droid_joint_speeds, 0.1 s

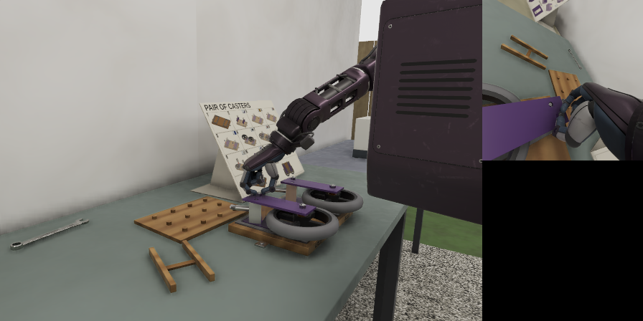R joints 104 43 -125 122 58 -31 42, 436 -54 75, 0 0 -100, 59 81 0, 3, tips 14 28 90, 16 49 92, 6 38 53, -8 35 47, -18 34 43. Torso joints 641. Base. Camera -88 435 307, 75 -63 -21, -64 -77 1

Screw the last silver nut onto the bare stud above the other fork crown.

[-0.49, -0.08, 0.60, 0.40, -0.85, -1.58, 1.95, 1.00, 0.000, 0.000, 0.000, 0.000, 0.000, 0.000, 0.000, 0.000, 0.000, 0.000, 0.000, 0.000, 0.000, 0.000, 0.000, 0.000, 0.000, 0.000, 0.00]
